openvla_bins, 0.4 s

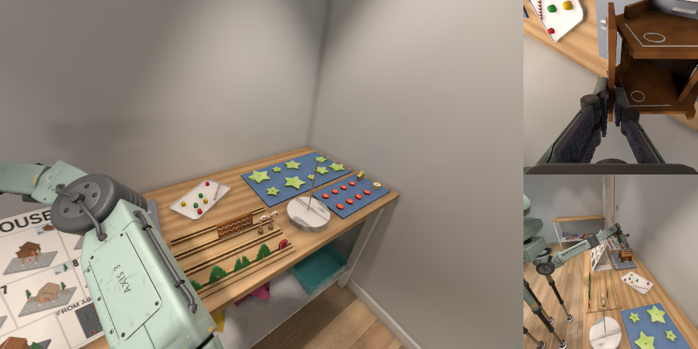R -539 61 594, 31 26 91, -67 75 1, 6. Base. Head -24 33. Camera 1368, 0 -83 -55

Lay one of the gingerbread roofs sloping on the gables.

128 128 128 128 128 128 87 128 128 128 128 128
